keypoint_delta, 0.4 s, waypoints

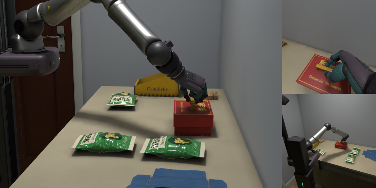R 182 353 1354, 6 87 48, 100 -1 -9, 12, tips 15 31 124, 23 58 126, 6 58 125, -10 42 56, -22 42 51. Base. Camera 458, 0 24 97, 100 0 0

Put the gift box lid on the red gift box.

R498450501453500504547499495t500478500i500525500m500525500r500499506l500498504 B500500500
